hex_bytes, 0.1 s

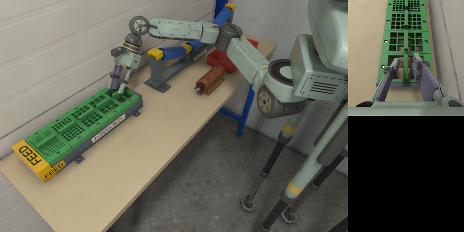R -220 584 741, -37 80 -48, -79 -1 61, 32. Base. Camera 682, 0 71 71, 100 -1 0

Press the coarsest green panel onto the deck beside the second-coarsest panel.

8797C572B80080080065D800800800
